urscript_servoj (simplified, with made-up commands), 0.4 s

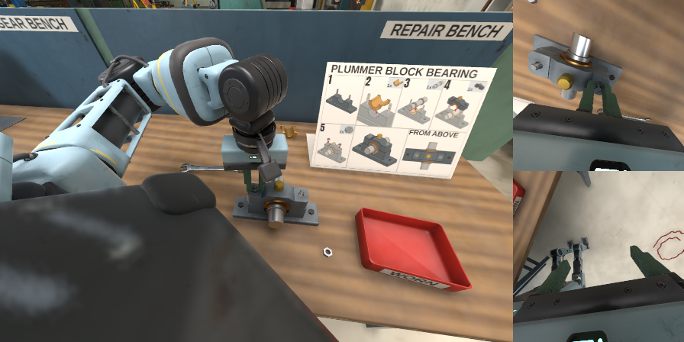R joints 45 115 18 124 130 -101 39, 310 -381 255, 0 0 -100, 0 -100 0, 110. L joints 125 59 -77 138 104 -99 -52, 347 231 104, 0 0 -100, -74 67 0, 16. Torso joints 361. Base. Head 46 47. Camera 185 58 403, 47 50 -73, 72 -69 0
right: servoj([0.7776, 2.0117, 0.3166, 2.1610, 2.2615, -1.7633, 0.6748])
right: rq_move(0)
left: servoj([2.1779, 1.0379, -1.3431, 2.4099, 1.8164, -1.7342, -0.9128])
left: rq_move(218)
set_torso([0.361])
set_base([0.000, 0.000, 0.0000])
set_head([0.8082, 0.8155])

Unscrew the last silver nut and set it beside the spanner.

right: servoj([0.7776, 2.0108, 0.3157, 2.1601, 2.2601, -1.7635, 0.6738])
left: servoj([2.2154, 1.0376, -1.3880, 2.4072, 1.8223, -1.7113, -0.0822])
left: rq_move(254)
set_base([0.000, 0.000, -0.0004])
